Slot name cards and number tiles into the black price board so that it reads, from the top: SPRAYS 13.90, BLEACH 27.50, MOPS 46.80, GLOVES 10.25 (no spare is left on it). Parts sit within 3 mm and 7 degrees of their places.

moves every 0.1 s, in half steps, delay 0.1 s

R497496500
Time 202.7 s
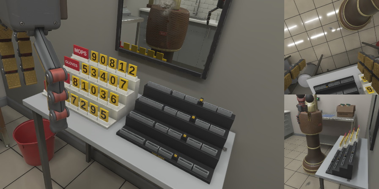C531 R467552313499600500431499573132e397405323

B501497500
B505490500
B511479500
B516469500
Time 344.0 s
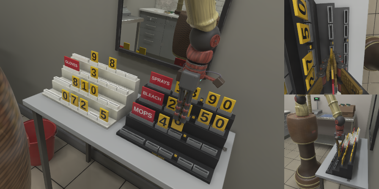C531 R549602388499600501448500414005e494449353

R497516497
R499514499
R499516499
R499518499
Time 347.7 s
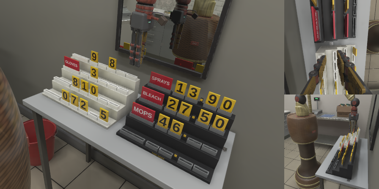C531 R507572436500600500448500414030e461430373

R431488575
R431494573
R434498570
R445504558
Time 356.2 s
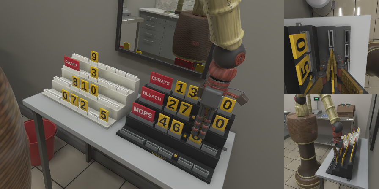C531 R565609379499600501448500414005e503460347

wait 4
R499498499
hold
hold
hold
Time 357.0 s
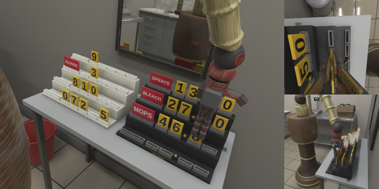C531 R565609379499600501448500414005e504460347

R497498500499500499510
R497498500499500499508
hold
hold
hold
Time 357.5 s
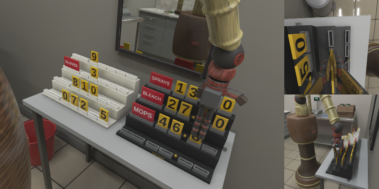C531 R565609379499600500448500414005e503460348

hold
hold
hold
R496490499501500499516
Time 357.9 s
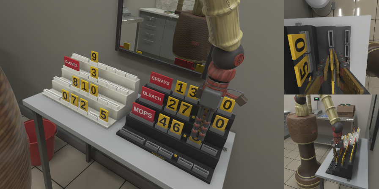C531 R565610379499600500448500414014e503460348

R496480499
R492464503
R479446511
R457440523
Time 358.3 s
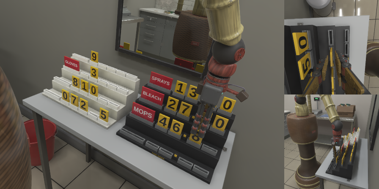C531 R564605379500600501448501414023e502457347

R435444536
R420454546
R416464551
R412474552500500503500
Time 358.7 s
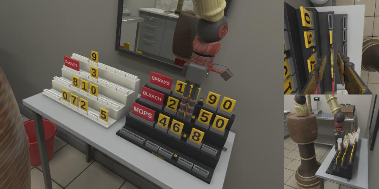C531 R550594388500600501448501414030e493445351

R412480552
R410484551
R409488550
R410492551
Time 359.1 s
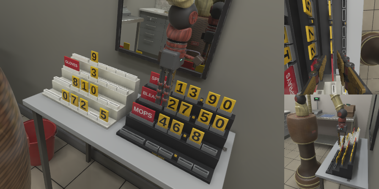C531 R531590399500600500448500414030e482438357

R412494552
R410494551
R410494551
R410496551
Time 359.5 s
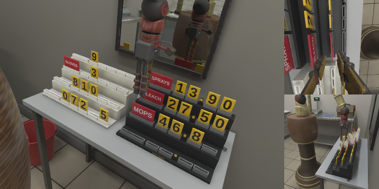C531 R511589411500600500448500414030e471434364

R413496551
R412498550
R412500550
R412502550
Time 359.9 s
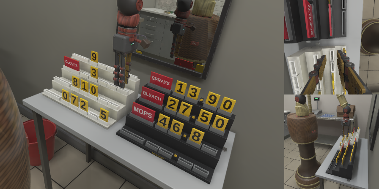C531 R492589423500600500448500414030e461433372

R413506551
R417510549
R421514545
R435518536503498503500
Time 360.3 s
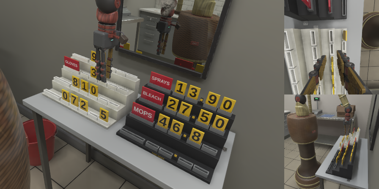C531 R473592434500600500448500414030e450435379

R452522526
R470522516
R486518506
R496512499
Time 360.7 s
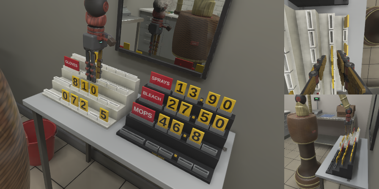C531 R463597440499600501449500414030e444439385

hold
hold
hold
hold
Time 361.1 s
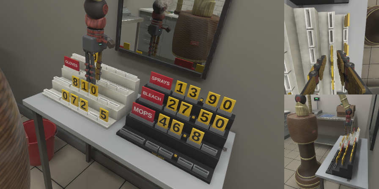C531 R463598440499600501449500414030e444440385

hold
hold
R504496496
hold
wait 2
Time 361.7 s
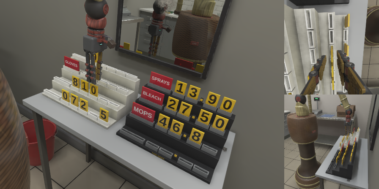C531 R464598440499600501449500414030e445440385

R500506497
R500518497500502500500
R500534497
R500542497500500500488
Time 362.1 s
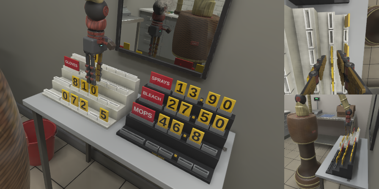C531 R464601440499600501448500414030e445442386

R498536496
R500522497
R500506497
hold
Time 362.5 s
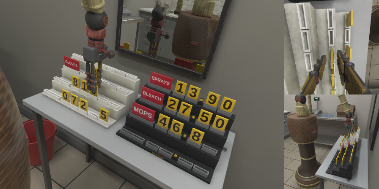C531 R464609440499600500448500414030e446448389

hold
R500496497500500500478
hold
hold
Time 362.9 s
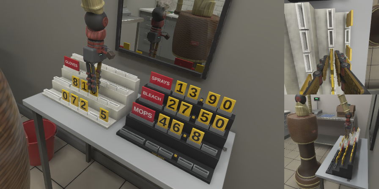C531 R464609440499600501448500414014e446448389

hold
hold
hold
hold
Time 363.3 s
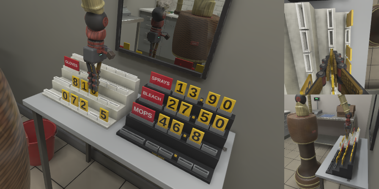C531 R464609440499600501448500414005e446448389

R500486497
R500472497
R505454494
R516442488
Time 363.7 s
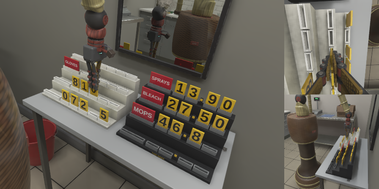C531 R464607440499600501448500414005e446446388

R540440474
R565444459
R581452449
R588460445
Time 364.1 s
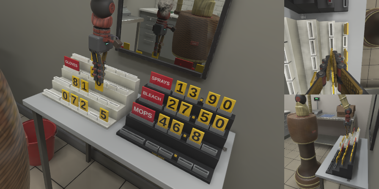C531 R472595435499600501448500414005e449437381

R589470443
R591474445
R592478443
R593480442
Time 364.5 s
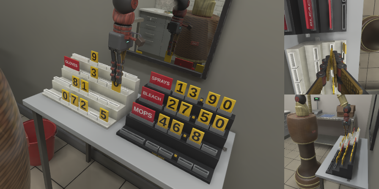C531 R491588423498600501448500414005e459432372

R593482442
R593482442
R593484442
R593486442
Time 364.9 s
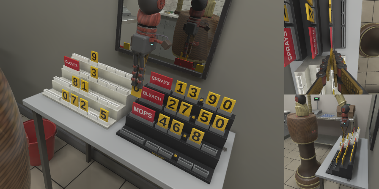C531 R512585411498600501448500414005e470431363

R592486443
R592486443
R593484442
R593484442
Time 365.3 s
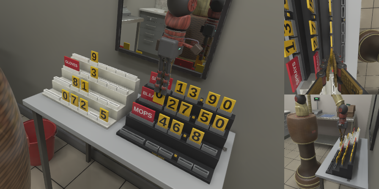C531 R532582399498600501448500414005e480432355

R593484442
R592486443
R591488442
R589494443
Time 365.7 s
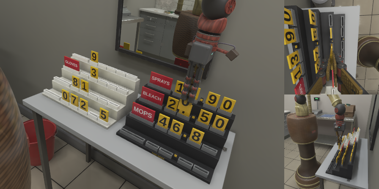C531 R553580386498600501448500414005e489435347

R581512449
R572532457
R552558466
R534574477
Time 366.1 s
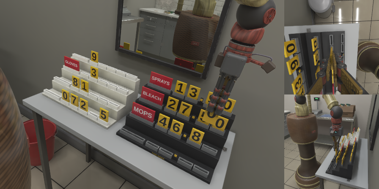C531 R570581376498600501448500414005e500444341

R515572489
R506558497
R497538500
R494522500500500497500
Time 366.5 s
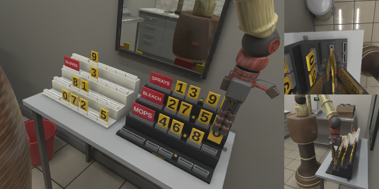C531 R577598371498600501448500414005e506457341

R496508502
R497500500
hold
hold
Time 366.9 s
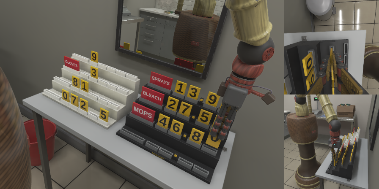C531 R577602371499600501448500414005e507459342

hold
hold
R494496500
R493496502
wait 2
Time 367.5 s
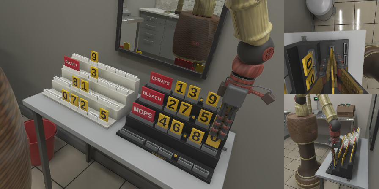C531 R577602372499600501448500414005e507459342

hold
R497502500
R496510499
R496516499
R497516500
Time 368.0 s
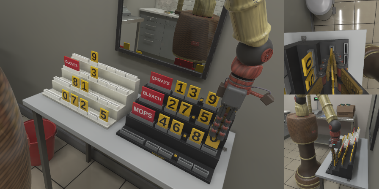C531 R577603372499600501448500414005e507460342

R497516500
R497518500
R497514500
R496508499
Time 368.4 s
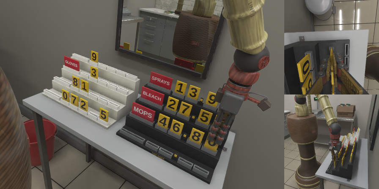C531 R577608372499600501448500414005e508463342

R496502499
hold
hold
R497498500500500500510
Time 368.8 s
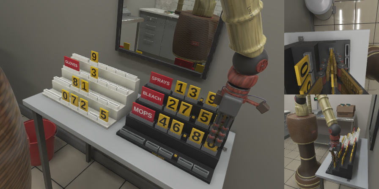C531 R577609372499600501448500414005e508464342

R497498500500500500508
hold
hold
hold
hold
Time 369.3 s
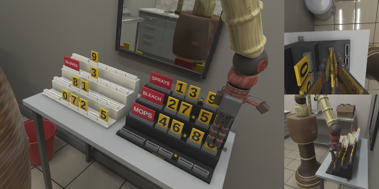C531 R577610372499600501448500414011e509465342

hold
hold
R497490500500500500516
R496478502
R489460506
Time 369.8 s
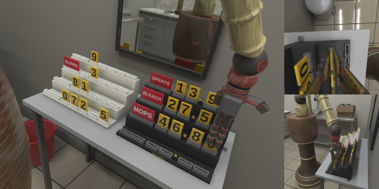C531 R577609372499600501448500414014e508464342

R474440514
R455432529
R436436544
R422448556500500500500
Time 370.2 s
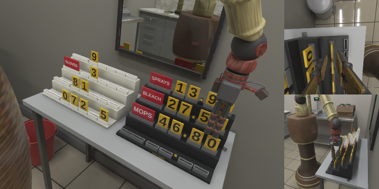C531 R573600374499600501448501414024e503454344

R416458559
R412468561
R412474561
R412476561
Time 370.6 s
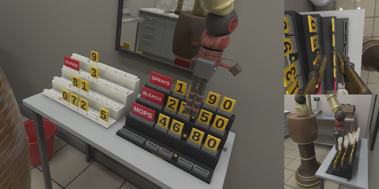C531 R554589388500600501448501414030e492442350

R411480562
R409484561
R411484562
R411486562
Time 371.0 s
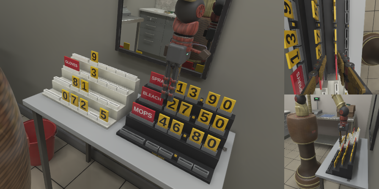C531 R535586402500600501448501414030e481436358

R411488562
R412488561
R412486561
R411486559
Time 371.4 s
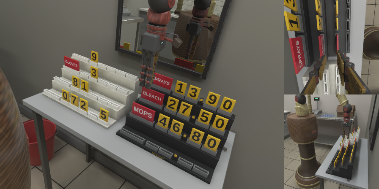C531 R518583414500600501448501414030e470432365

R414484559
R414486559
R412488561
R412486561
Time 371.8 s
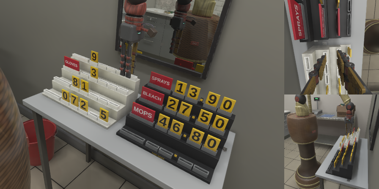C531 R499581428500600500448500414030e459430372

R414486559
R414486559
R412486561
R412486561
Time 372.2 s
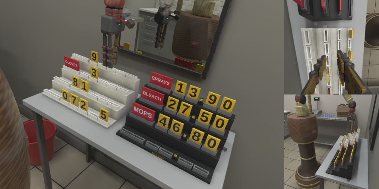C531 R477579443500600500448500414030e448430379

R414488559
R414490559
R412492561
R414494562
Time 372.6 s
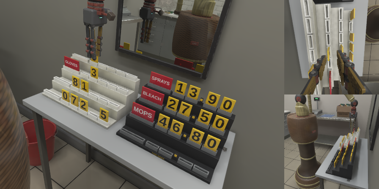C531 R458577457500600500448500414030e438432385

R414500559
R415506558
R421514555
R434524543
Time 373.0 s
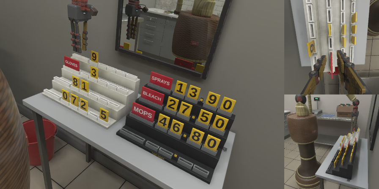C531 R439577472500600500448500414030e428438393

R453530531
R474530517
R487522505
R496512499
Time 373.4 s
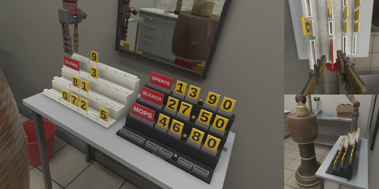C531 R428584480500600500448500414030e422446399

hold
hold
hold
hold
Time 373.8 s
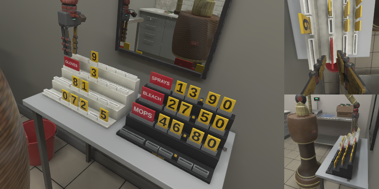C531 R427586480500600501448500414030e422447399

R503496497
R504496496
R504496493
hold
R500496497
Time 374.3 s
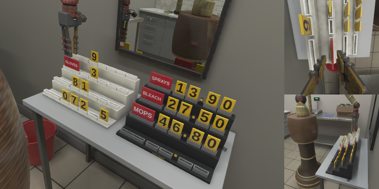C531 R428587480500600501448500414030e422447399

hold
hold
R501502496
R500512494
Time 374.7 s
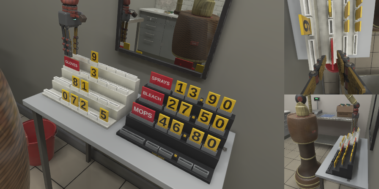C531 R428587480500600501448500414030e422447399

R500528494
R501542496500500500488
R501540496
R500526497
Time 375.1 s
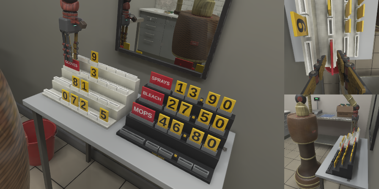C531 R428593479500600500448500414030e422451401

R500510497
hold
hold
R500496497500500500479
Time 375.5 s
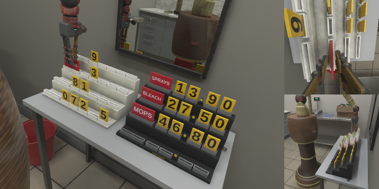C531 R428597479500600500448500414021e423454402

hold
hold
hold
hold
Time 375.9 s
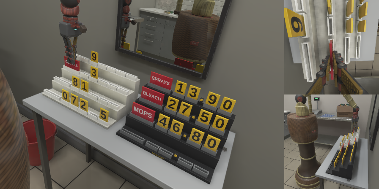C531 R428597479500600500448500414005e423454402

hold
hold
R500486497
R500474497
